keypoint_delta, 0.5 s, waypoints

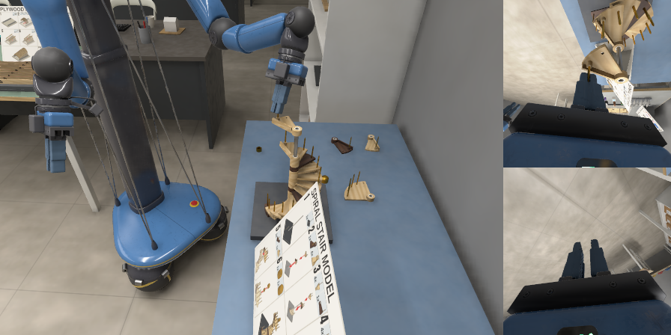R -453 485 602, -8 87 -49, 73 -28 -62, 16. L 62 462 808, -25 86 -43, 86 0 -51, 3. Base. Camera 1544, -1 64 77, 100 2 0

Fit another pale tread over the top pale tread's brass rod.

L500525500496501502504501497 B500500500
